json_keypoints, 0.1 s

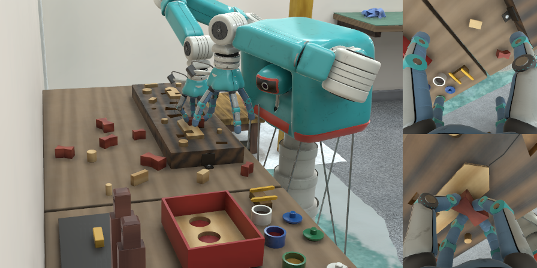R 363 -24 76, 0 -4 -100, -99 11 -1, 40, tips 0 -25 122, 12 0 122, 0 28 122, -10 0 122. L 418 282 183, 0 0 -100, 0 -100 0, 126, tips 0 73 123, 73 0 123, 0 -73 123, -73 0 123. Base. Camera 938 1355 599, -37 -86 -36, -92 39 3
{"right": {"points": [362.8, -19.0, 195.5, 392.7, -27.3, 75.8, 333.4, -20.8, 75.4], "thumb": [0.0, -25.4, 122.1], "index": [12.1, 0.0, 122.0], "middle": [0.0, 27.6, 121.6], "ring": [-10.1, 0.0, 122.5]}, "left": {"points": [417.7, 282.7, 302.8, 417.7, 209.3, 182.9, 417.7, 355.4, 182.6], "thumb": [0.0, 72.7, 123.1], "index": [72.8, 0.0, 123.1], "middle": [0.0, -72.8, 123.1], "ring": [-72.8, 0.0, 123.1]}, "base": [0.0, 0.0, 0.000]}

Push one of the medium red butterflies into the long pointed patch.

{"right": {"points": [361.5, -20.1, 191.6, 384.7, -27.4, 72.0, 340.3, -22.5, 71.5], "thumb": [0.0, 2.6, 106.1], "index": [-20.9, -3.0, 95.0], "middle": [-2.0, -8.4, 100.6], "ring": [24.9, -3.0, 91.5]}, "left": {"points": [417.6, 282.6, 303.1, 417.5, 209.2, 183.2, 417.5, 355.3, 182.9]}, "base": [0.1, 0.0, 0.000]}
